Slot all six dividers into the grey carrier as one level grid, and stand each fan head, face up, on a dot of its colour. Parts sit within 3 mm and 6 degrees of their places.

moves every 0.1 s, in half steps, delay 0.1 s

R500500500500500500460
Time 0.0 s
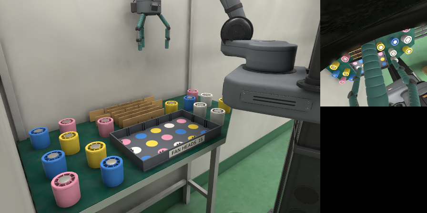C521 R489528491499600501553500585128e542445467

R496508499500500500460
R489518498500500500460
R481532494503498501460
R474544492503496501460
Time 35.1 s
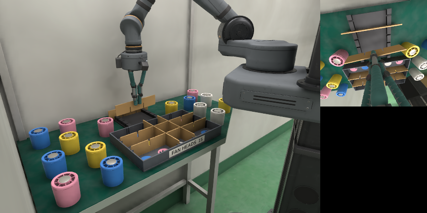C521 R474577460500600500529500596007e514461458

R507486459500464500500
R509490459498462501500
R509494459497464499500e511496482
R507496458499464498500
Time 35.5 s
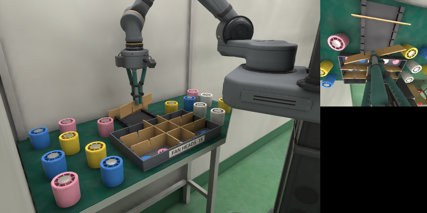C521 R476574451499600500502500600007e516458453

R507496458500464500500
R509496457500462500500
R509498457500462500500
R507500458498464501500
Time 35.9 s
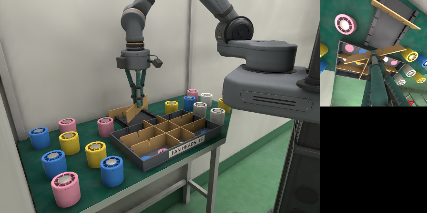C521 R477573443500600500478499598007e518457448

R507500459497464499500
R509500459499464498500
R509500457500464500500
R509500457500464500500
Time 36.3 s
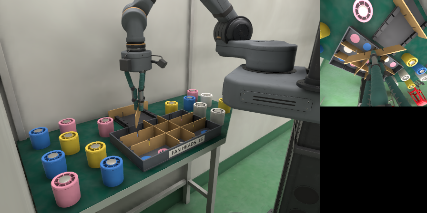C521 R479573433500600500449500586007e518457442

R509500457500462500500
R507502458500462500500
R507502459498464501500
R509502457498464501500
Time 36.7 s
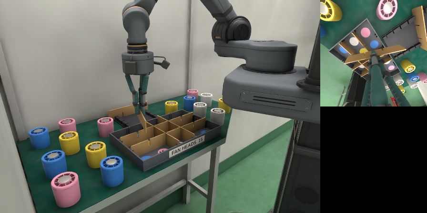C521 R481574424499600500427499569007e518456437

R509502457500464500500
R509504457500466500500
R507506458500468500500
R508508461500476500500
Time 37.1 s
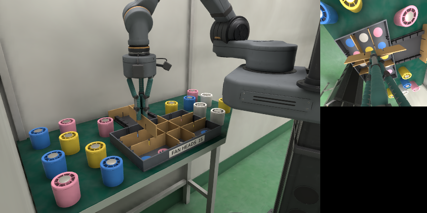C521 R483574414499600500412499547007e518456431

R506512466500486500500
R504508480
hold
R500500500498500501500
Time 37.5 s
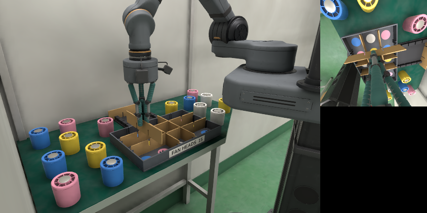C521 R484576409499600500408499539007e517457426

hold
hold
R501514502
R501528502
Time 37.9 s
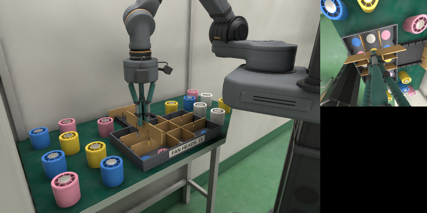C521 R484576409499600499408499539007e517457427

R501536502
R500538500
R500540500
R500538500
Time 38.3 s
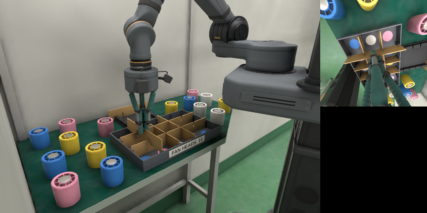C521 R484584409499600500408500539007e514461425

R500530500
R500522500
R500512500
hold
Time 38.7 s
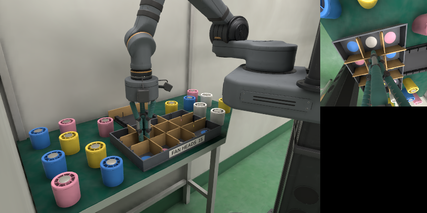C521 R484590409499600499408499539007e511466423

hold
R500504500502500499515
hold
hold
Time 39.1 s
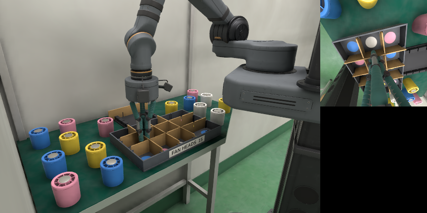C521 R484590409499600500408499539009e510466423

hold
R501498502
hold
R500488500
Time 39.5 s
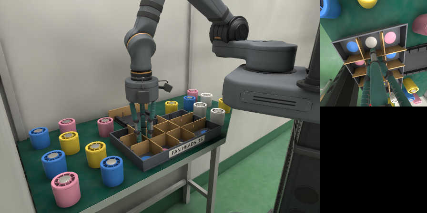C521 R484591409499600500408499539022e510466423

R500470500
R498454501
R499448504
R494454521500502500506
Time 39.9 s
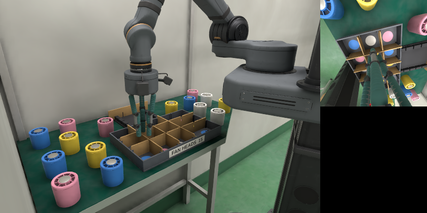C521 R483583409499600500408499539022e513462424

R484468552499508498500
R476482580499516498500
R469490597500522500500
R467496602500524500500
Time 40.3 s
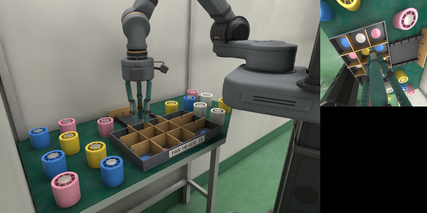C521 R480577422499600500411500546028e515458433

R468498604502526499500
R468500604502526499500e493516561
R468500604502526499500
R468500606500526500500
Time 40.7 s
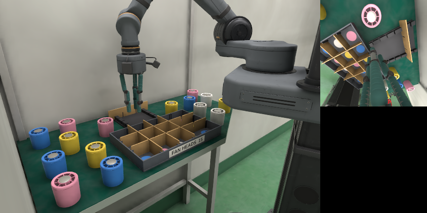C521 R473577444500600500422500562028e513460446

R468502604501524502500
R467504602503524501500
R470506599502524499500
R473508583502518499500
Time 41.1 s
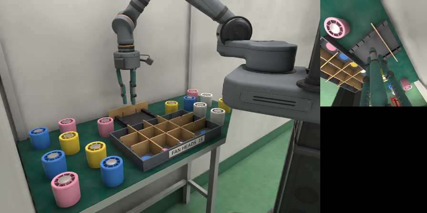C521 R466577467500600500435500576028e510464459

R482512559
R489510531501502502500
R496506512
hold
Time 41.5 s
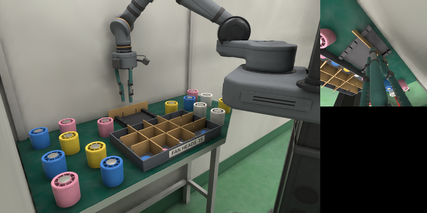C521 R463579478501600499440501580028e507469466

hold
hold
hold
R500510500
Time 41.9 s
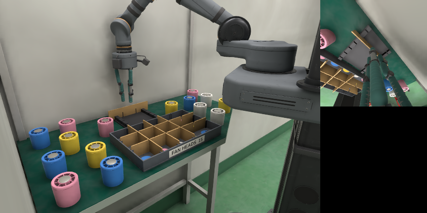C521 R463579478500600500440500580028e507469467

R499520503
R499528503
R499530503
R501534502
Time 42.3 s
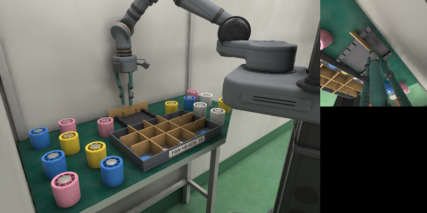C521 R463584478500600500439500580028e506471467

R501534502500500500472
R500524500
R500510500
hold
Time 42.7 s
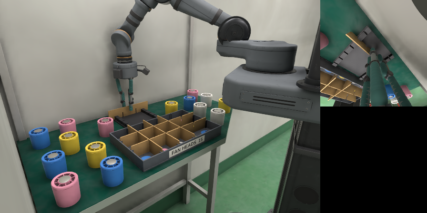C521 R463590478501600500440501580021e504475468

hold
hold
R500496500
R500480500
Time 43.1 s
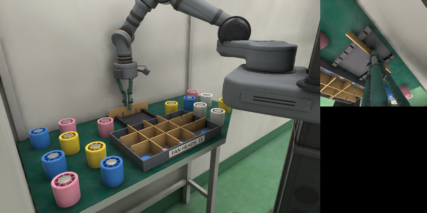C521 R463590478500600500440500580008e504475468

R500462500
R507446496502504499500
R516442490502510499500
R526452483500518500500
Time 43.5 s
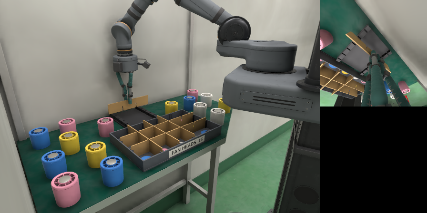C521 R464581478500600501441499581007e506471467

R537468477500526500500
R544480473499534498500
R547488469499536498500
R547492471499538498500
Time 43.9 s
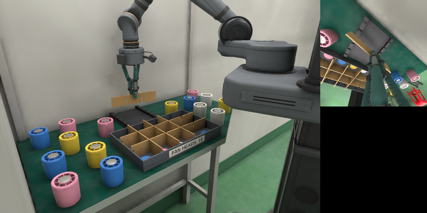C521 R472574473500600501459499591007e514462464

R547494471500538500500
R547496471500538500500
R549498471499538498500
R549500469499538498500
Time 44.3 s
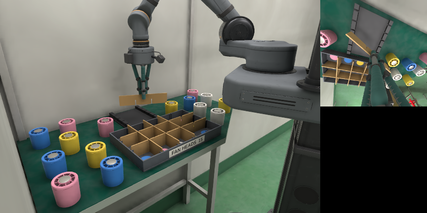C521 R482573466499600501487499599007e521457461

R547500469500536500500
R547500471500536500500
R549500471497538499500e533486491
R549500471497538499500e533488491
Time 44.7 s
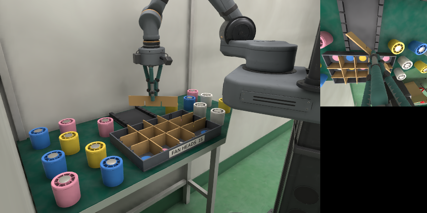C521 R492573460500600501514499599007e526453457

R549500471499538498500e527488487
R547498471500538500500
R547500469500538500500
R547500471499538498500
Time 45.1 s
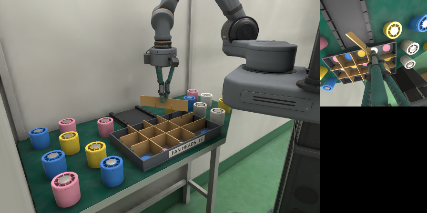C521 R503573453499600501541500591007e533450455

R549500471499538498500e530498488
R549502469500538500500e540500488
R551502470500538500500
R551504470497536499500e540504488
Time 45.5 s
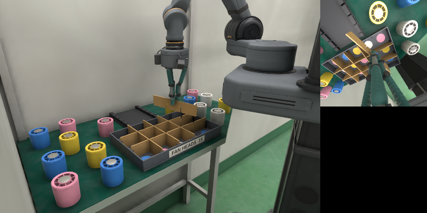C521 R513574447499600501565499576007e540448451

R549506469497534499500e542506488
R544510473498524501500e535508486
R535514478500512500500e522512484
R517510488499504498500
